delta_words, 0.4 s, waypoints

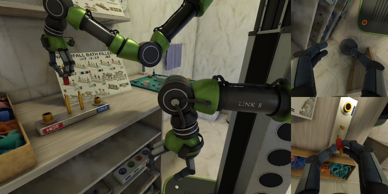R -334 108 561, 7 100 -2, 94 -7 -33, 11, tips 0 -14 145, 12 14 146, -12 14 146. L 47 341 295, -37 93 9, 90 38 -21, 60, tips 0 39 145, 12 -38 146, -12 -38 146. Base. Camera 314, -1 36 93, 100 2 0

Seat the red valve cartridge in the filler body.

R left 60 down 50 near 80 ccw 12 close 11t500514494i500489495m500487495 L right 1 away 1 open 1t500500500i500499500m500499500 B500500500
